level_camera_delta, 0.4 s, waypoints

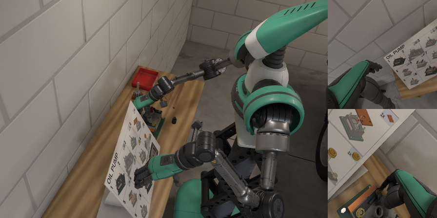R -3 1047 1080, 0 100 -1, -99 0 -11, 2, tips 12 34 123, 16 57 124, 6 44 71, -9 40 63, -21 39 57. L 68 790 554, 0 100 0, 100 0 -9, 96, tips 15 12 123, 21 -106 124, 4 -106 125, -13 -107 122, -28 -104 102. Base. Camera 1132, 7 67 74, 99 -11 0

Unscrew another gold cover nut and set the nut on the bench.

R500501496500427500498t504512497i502489497m500500495r500500497l500501497 L500500500 B500500500
